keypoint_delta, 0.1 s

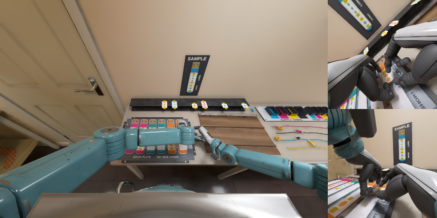R 141 581 299, -80 55 22, -3 -41 91, 6, tips 15 32 125, 16 62 125, 6 44 74. L 104 600 317, 0 100 3, 2 3 -100, 24, tips 20 -20 105, 17 -75 107, 7 -43 74. Base. Head 0 50. Camera 628, 0 77 64, 100 0 0

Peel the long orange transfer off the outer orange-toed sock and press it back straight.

R497508504501503494500499502t500499500i500500500m500500500 L499502505498500506498500497t500499500i500500500m500500500 B500500500 E500500
